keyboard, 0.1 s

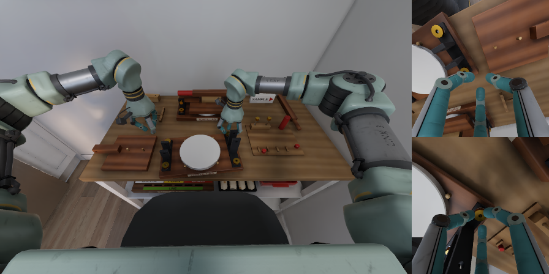R 110 479 435, 0 100 0, 98 0 18, 26, tips 0 -20 145, 19 4 145, -17 14 146. L -230 412 391, 1 100 0, -99 1 -16, 26, tips 0 20 146, 19 -10 147, -18 -10 147. Base. Camera 554, 0 77 64, 100 0 0

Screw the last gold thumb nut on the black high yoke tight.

R> r20 z6 thumb 0 -1 0 index 1 2 0 middle -1 -2 0 L> a25 f12 s7 q7 x12 thumb 0 -1 0 index -1 0 0 middle 1 0 0
